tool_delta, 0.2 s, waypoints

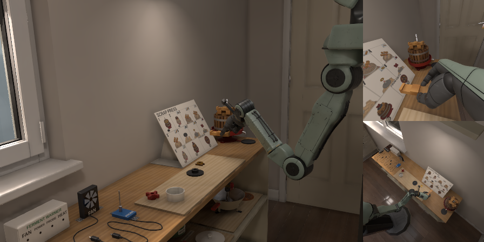R 203 471 1780, -55 75 36, 54 0 84, 8, tips 19 38 148, 21 77 149, 8 53 78, -13 49 70. Camera 1408, -1 22 98, 100 4 0

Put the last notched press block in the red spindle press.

R530534476500500500492t502516495i502484495m500500500r500501497
